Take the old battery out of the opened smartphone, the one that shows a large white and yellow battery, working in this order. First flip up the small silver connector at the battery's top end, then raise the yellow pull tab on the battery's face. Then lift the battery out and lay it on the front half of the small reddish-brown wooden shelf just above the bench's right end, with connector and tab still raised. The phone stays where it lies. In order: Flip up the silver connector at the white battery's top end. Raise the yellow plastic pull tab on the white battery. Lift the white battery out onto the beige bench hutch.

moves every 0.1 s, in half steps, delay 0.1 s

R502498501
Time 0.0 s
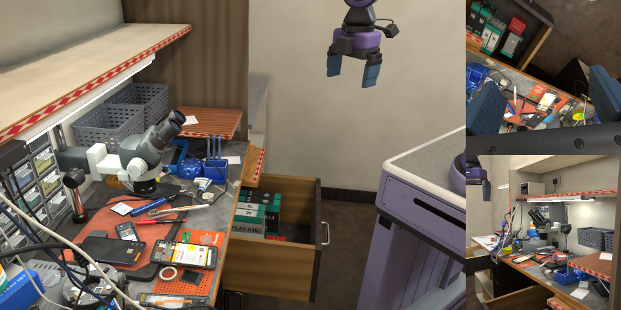C529 R569566462500600500555500417094e638448425

hold
R499500502500498500500
R492504503501496503500
R485508505503494503500
R480512507503490503500
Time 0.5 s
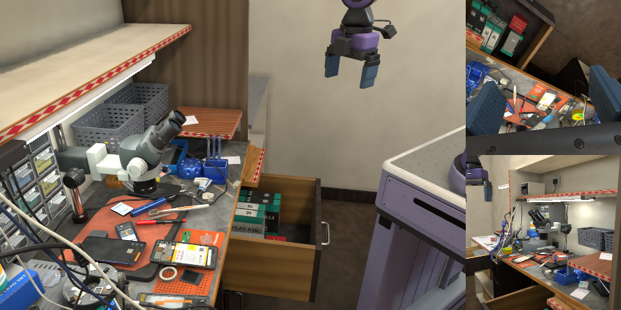C529 R568567463499600501557501418094e637448425

R473516508505488504500
R466520510505484504500
R461524512507482505500
R454528512508480506500e447510513
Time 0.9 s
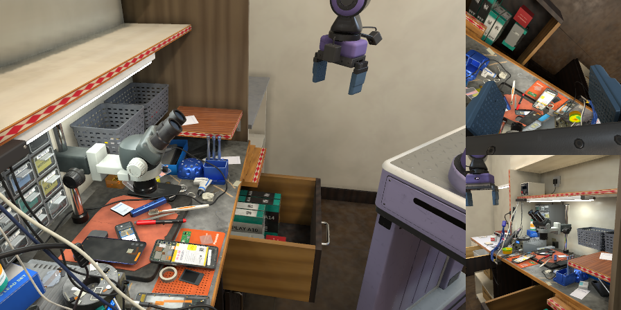C529 R561571465496600504565505424094e630449428

R448532511508476506500e440512510
R444536510510474506500e435516510
R442538511512472507500e432518509
R436544508514470508500e424522506
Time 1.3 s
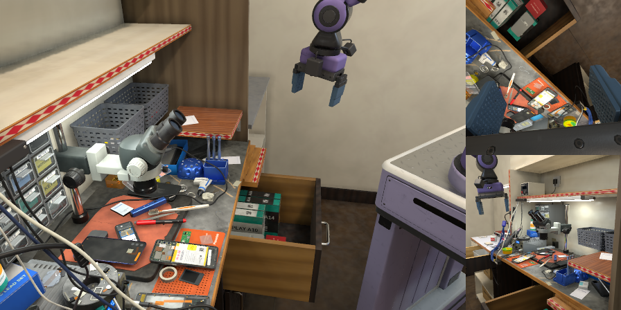C529 R549579467491599509577513438094e617451431

R433548505515468506500e418528501
R429550504517464507500e414532493
R427552498519462508500e413536486
R426554496520460508500e413540480
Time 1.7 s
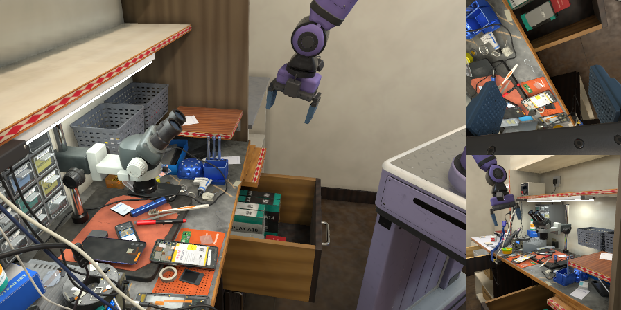C529 R533590468483597517589523462094e600457431

R426556491521458506500e412546473
R424558486523456507500e411552464
R428556481523456507500
R428556475523454507500
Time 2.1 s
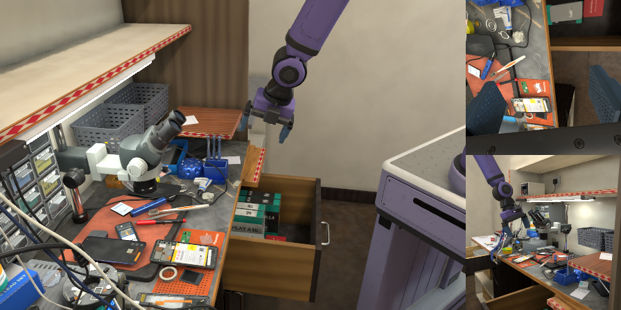C529 R516603465471592525595531496094e580467426

R428556470526452506500
R432554466527452507500e428566432
R434552460527450507500e435570432
R439548460526452506500
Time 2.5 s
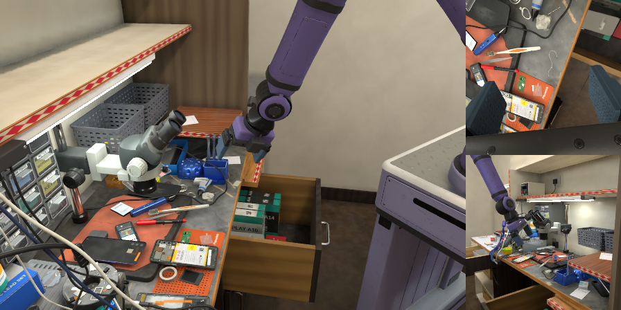C529 R502614459459587529590532530094e564481414

R441548450526450506500
R446546448525452508500
R451542445525454508500
R458540444523454507500
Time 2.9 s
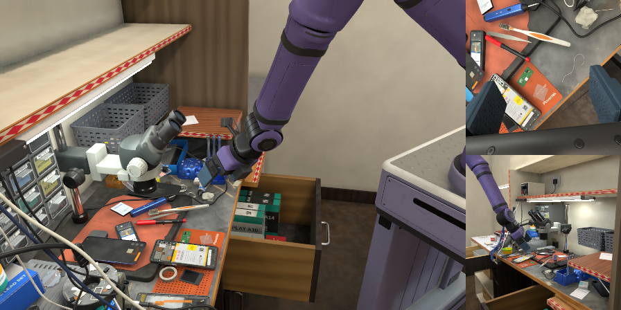C529 R488626448443578526567526569094e553496398

R463536442521456506500
R467532443521458506500
R471530443519460506500
R478528448517464505500
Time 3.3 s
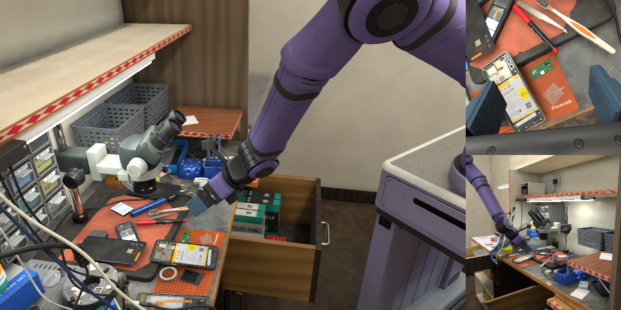C529 R479635435432571518540515591094e548511383

R481524451516468504500
R483520456513472505500
R490518461511476505500
R494514467509478504500
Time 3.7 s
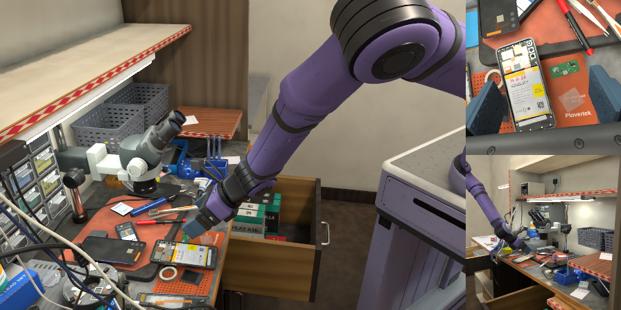C529 R475641425427568509517505598094e547521373

R494508474507482503500
R497506481506488502500
R499504487504494502500
hold
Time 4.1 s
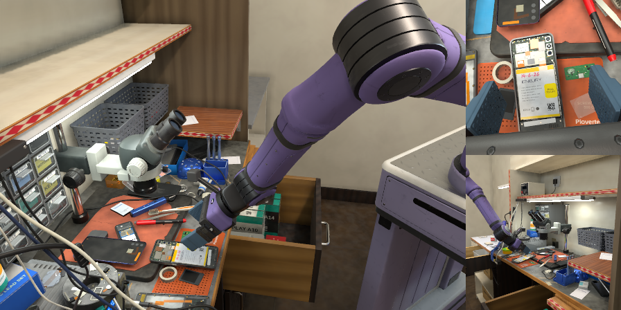C529 R474643420425566504506501600094e548527368

hold
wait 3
R504496500
hold
hold
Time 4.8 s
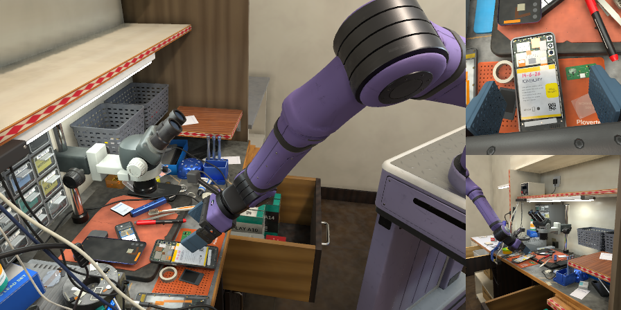C529 R474643419425566504506500600094e548527367

R493504501498500488460
R482512501497500475460
R477518504497500466460
R478520502497500460460
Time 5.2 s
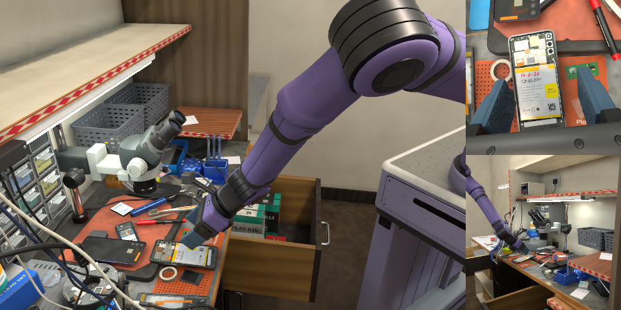C529 R472645420431572504506500600060e546524372

R479518504496502462475e473458636
R487514501496502472500
R489508500499500482500
R494510500500500485500
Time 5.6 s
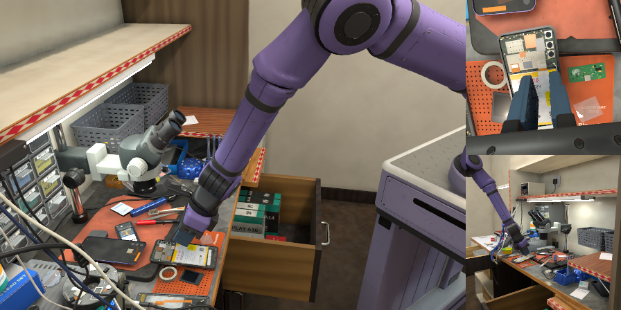C529 R468649420452588503507501600016e541516397

R496514498498500484500
R491504501497500486500
R488498502498500488500
R491500501499500487500
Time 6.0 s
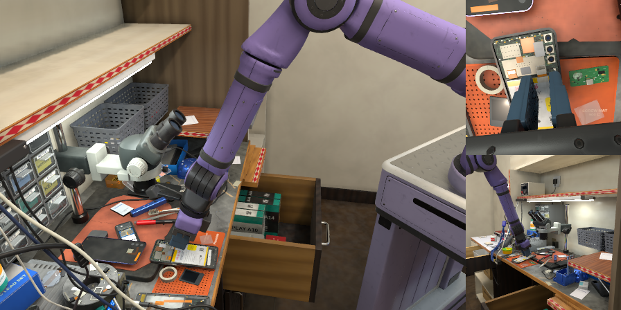C529 R465651420462592503507500600016e538517428

R494508498498500484500
R496516500496500479500
R498514499497500481500
hold
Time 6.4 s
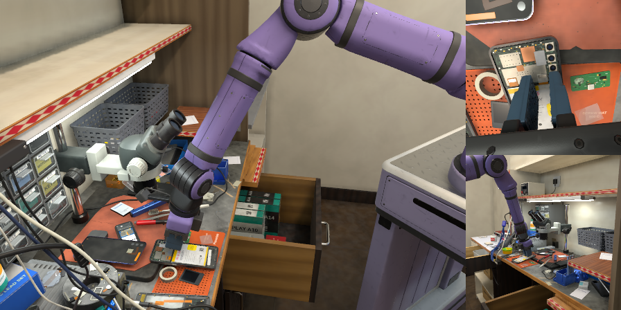C529 R463652420472596502507500600016e538525447

hold
R503498499
hold
hold
hold
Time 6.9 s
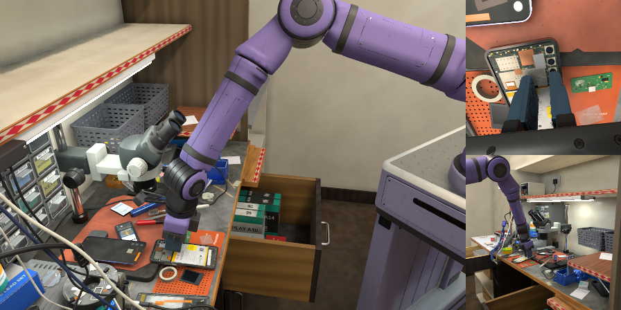C529 R463654420478597501507501600016e538528449

R502496496
hold
hold
hold
R490494503500502500500
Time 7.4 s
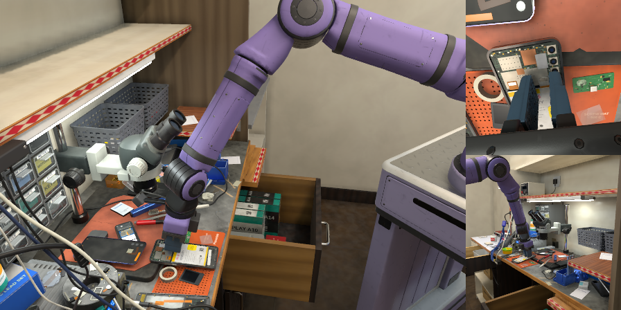C529 R463654420478597501507501600016e537528449

R479494504
R479498504
R487500501
R494502500
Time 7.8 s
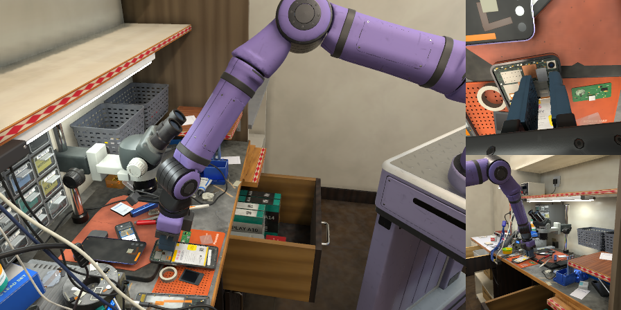C529 R458654420478598501508501600016e537531450

R498504499
hold
hold
R503500499500500500497
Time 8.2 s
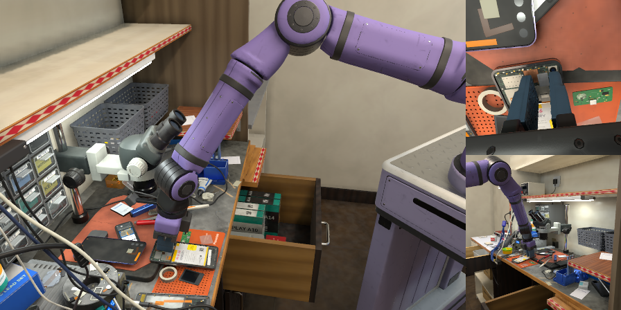C529 R458654420478598501508501600016e536532450

hold
R503500499499500502497
hold
R503500499500500500497
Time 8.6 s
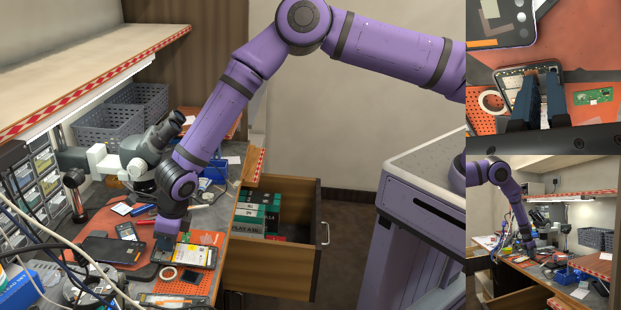C529 R458654420478597501508501600011e536532450

hold
hold
hold
R503498499503500514500
R503496499503500525500e501462451
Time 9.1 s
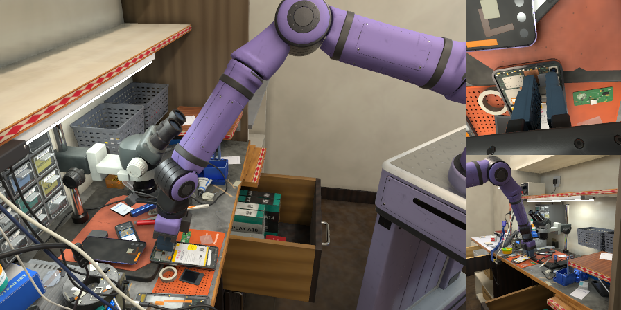C529 R458654420478598501508501600010e536532450

R503496499501500524500e500466446
R504496502501500518500e499476450
R506500502502500512500e497482445
R511512500503500510500e493488402
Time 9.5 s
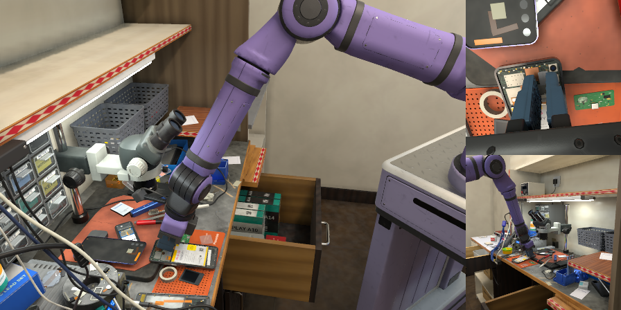C529 R458654420462592503508500600010e536525439

R511514500502500512500
R506502500500500511500e500502331
R508504501501500509500
R508504501501500509500
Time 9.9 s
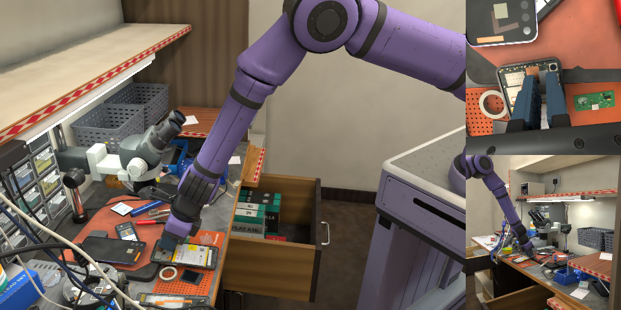C529 R458654420454589503508501600010e536521413

R502496501504500512500e511536383
R499494502504500521500e520560361
R499490497504500532500e530586342
R502488496504500538500e536604348
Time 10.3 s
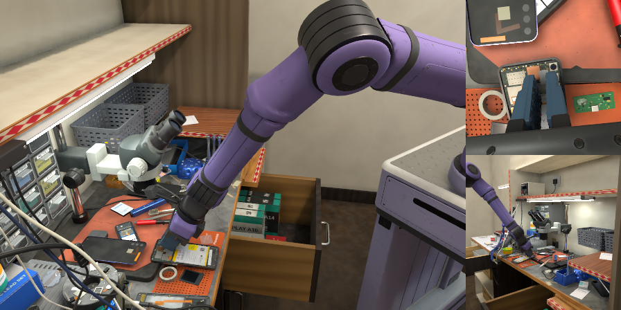C529 R459654420446584504508501600010e539529385

R503488497504500547500
R505486498506500554500
R507486499507500557500
R507488499507500557500
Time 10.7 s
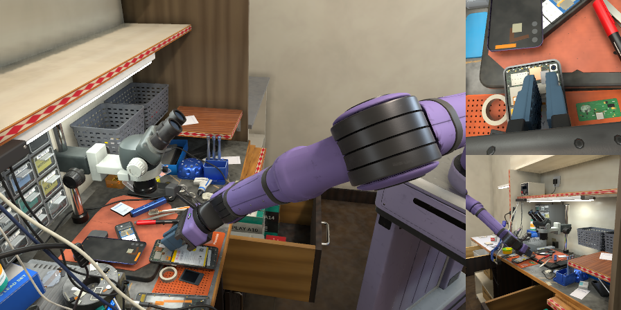C529 R459652420422562506508501600010e548553357

R509490499506500548500
R508492501503500536500
R504494502501500520500
hold
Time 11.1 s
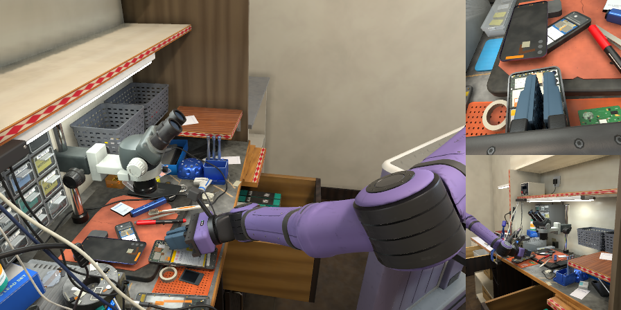C529 R461651420405531507508501600006e555575346

hold
R502498501501500498512
R501496503498500488500
R498496504497500475500
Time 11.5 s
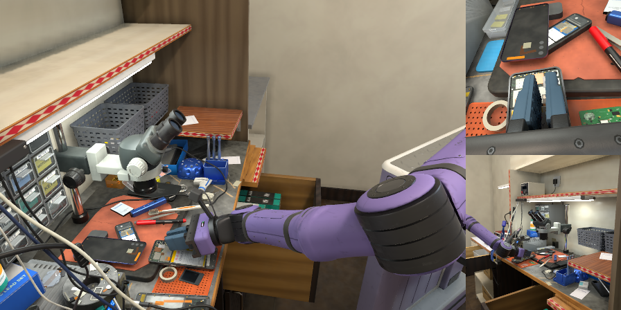C529 R461651420405532507508501600018e556576346

R496500505497500460500
R495504502497500449500
R496502505496502446500
R497502503495502448500
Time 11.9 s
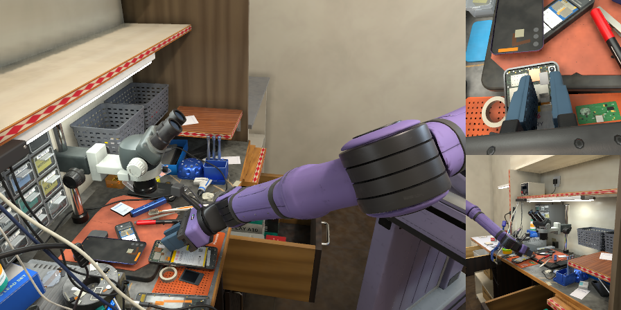C529 R459652420420559506508500600018e550560352

R498502504495500455500e460382609
R499500502497498464500e466402609
R500500500497498471500
R501502498496500472500
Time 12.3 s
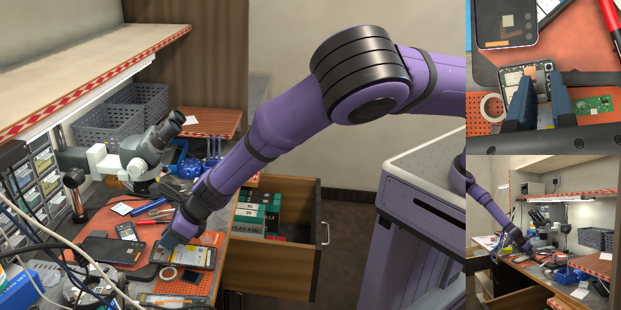C529 R458652420441581505508500600018e542536373

R500500500497500475500e481448609
R500498500498500480500e487470579
R500498500499500482500e493494532
R502498501499498487500e497506503
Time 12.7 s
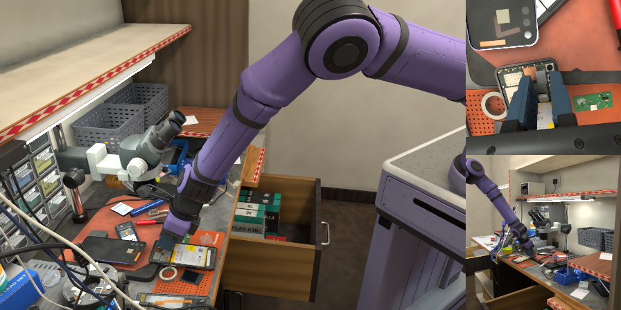C529 R458653420454589503509501600018e538526393

hold
R504498500
hold
R503498499500500500497
hold
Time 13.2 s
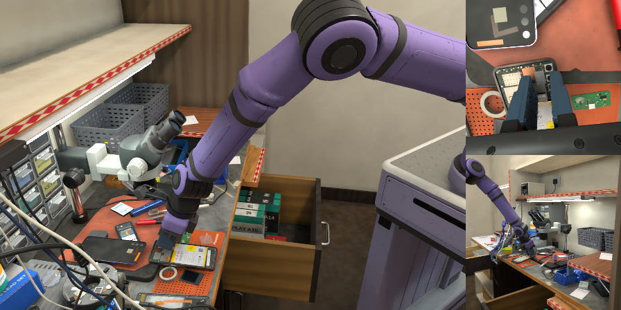C529 R458653421459591503508501600018e538526393

R502496501500500500497
hold
R503498499500500500497
R503498499
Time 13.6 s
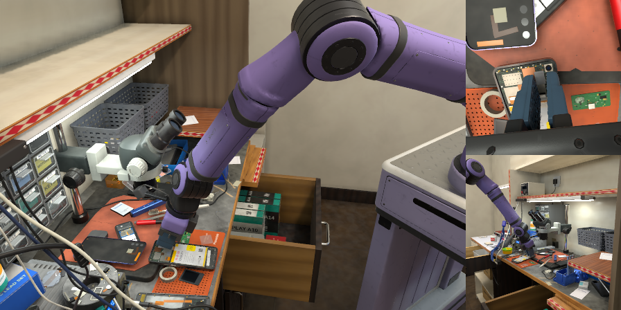C529 R458653421460591503508501600011e538526393

hold
hold
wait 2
R504496502500500500503
R504496502500500500503
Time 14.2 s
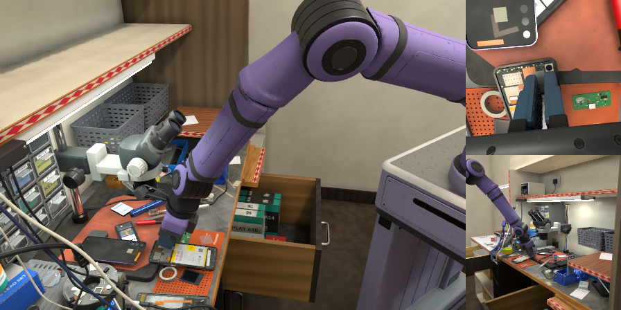C529 R458653421460592503508501600008e538527393

R502496501499500502497
R502498501
hold
hold
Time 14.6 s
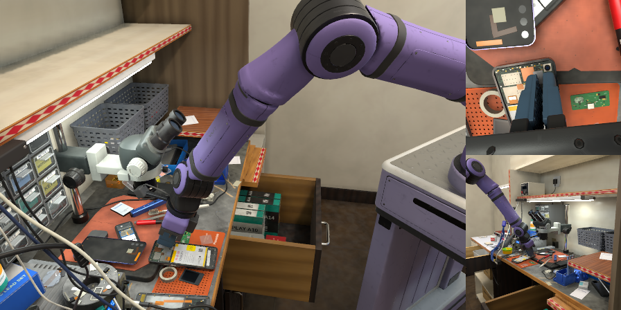C529 R458653421459591502508501600005e538526394

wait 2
R503492493502502501540
R505488489502502501540
R506490492499500502531
R504496500
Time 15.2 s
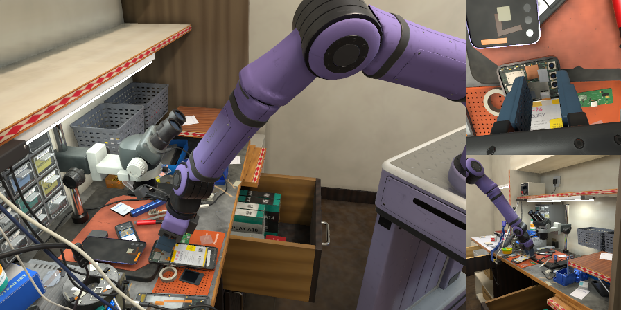C529 R458652420459591503509500600030e538525392

R502498501500500500500
hold
R503498499
hold
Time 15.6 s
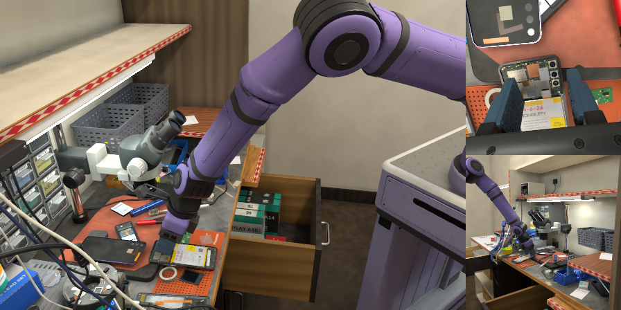C529 R458652419459591503508501600050e538525393

hold
hold
R500498500498500495470
R498500499499498487500
R498502499500498483500
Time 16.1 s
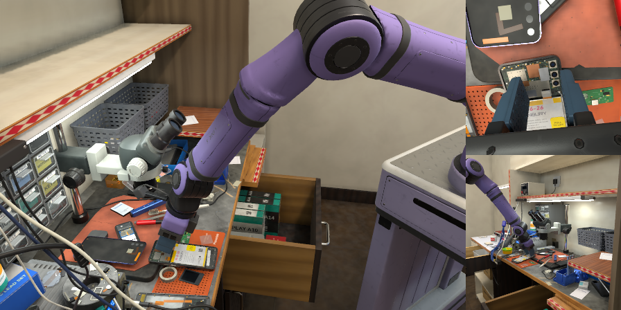C529 R458652419460592502509501600038e538526392

R500502500500500483500
R501504503498502484500
R499504502499500487500
R500502500499500491500
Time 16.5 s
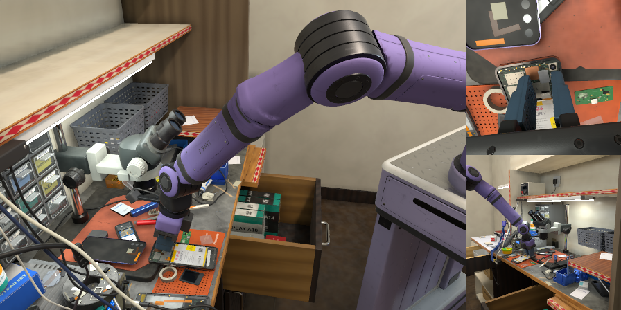C529 R457654420473596501508501600020e538534384

R503502499500500496500
R502498501501500498500
hold
hold
